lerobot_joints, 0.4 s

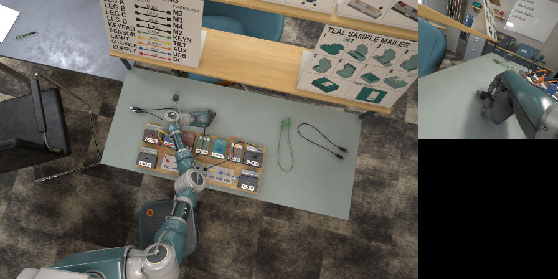R joints 40 18 -44 45 -21 -91 131, 613 -372 868, 24 -44 -87, -21 -89 39, 5, tips 18 32 106, 18 61 108, 7 43 74, -10 40 66, -21 39 59. Torso joints 847. Base. Camera 274 -340 2155, 16 -1 -99, -12 -99 -1
{"j1.pos": 39.7, "j2.pos": 17.9, "j3.pos": -43.7, "j4.pos": 45.0, "j5.pos": -21.0, "j6.pos": -91.4, "j7.pos": 131.1, "grip.pos": 5, "thumb_x.pos": 17.5, "thumb_y.pos": 32.4, "thumb_z.pos": 105.5, "index_x.pos": 18.3, "index_y.pos": 60.8, "index_z.pos": 107.8, "middle_x.pos": 6.5, "middle_y.pos": 43.4, "middle_z.pos": 74.1, "ring_x.pos": -10.0, "ring_y.pos": 40.1, "ring_z.pos": 65.6, "little_x.pos": -21.1, "little_y.pos": 39.2, "little_z.pos": 59.4, "t1.pos": 846.8, "forward.pos": 0.0, "left.pos": 0.0, "turn_left.pos": 0.0}

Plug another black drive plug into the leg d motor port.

{"j1.pos": 39.9, "j2.pos": 17.4, "j3.pos": -44.2, "j4.pos": 43.3, "j5.pos": -21.5, "j6.pos": -91.1, "j7.pos": 131.8, "grip.pos": 0, "thumb_x.pos": 19.2, "thumb_y.pos": 48.0, "thumb_z.pos": 97.0, "index_x.pos": 21.2, "index_y.pos": 44.2, "index_z.pos": 97.9, "middle_x.pos": 6.5, "middle_y.pos": 43.4, "middle_z.pos": 71.6, "ring_x.pos": -10.0, "ring_y.pos": 40.1, "ring_z.pos": 63.2, "little_x.pos": -21.1, "little_y.pos": 39.2, "little_z.pos": 57.4, "t1.pos": 846.5, "forward.pos": 0.0, "left.pos": 0.0, "turn_left.pos": 0.0}
